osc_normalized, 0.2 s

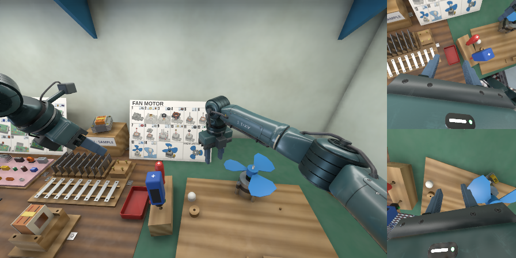R 579 -50 162, -1 -1 -100, 48 -88 0, 44. L 446 288 312, 44 -25 -86, -50 -86 0, 56. Base. Camera 118 5 586, 84 4 -54, 5 -100 0

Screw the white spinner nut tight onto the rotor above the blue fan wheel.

[-0.134, 0.181, -0.155, -0.003, -0.011, 0.072, 0.19, 0.000, 0.000, 0.000, 0.000, 0.000, 0.000, -0.02, 0.000, 0.000, 0.000]
